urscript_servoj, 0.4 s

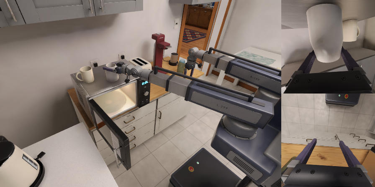R joints 0 57 91 0 -90 0, 599 -170 965, 0 0 -100, 0 100 0, 80. L joints 19 91 93 -2 -7 2, 826 440 1171, 94 33 -13, -33 94 0, 73. Torso joints 714. Camera -45 807 1636, 64 -47 -61, -59 -81 0
servoj([0.0006, 0.057, 0.091, 0.0000, -1.5717, -0.0005]) # right
rq_move(0) # right
servoj([0.3336, 0.091, 0.093, -0.0274, -0.1305, 0.0274]) # left
rq_move(23) # left
set_torso([0.714])

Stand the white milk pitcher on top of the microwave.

servoj([0.3328, 0.092, 0.094, -0.0279, -0.1572, 0.0290]) # left
rq_move(54) # left
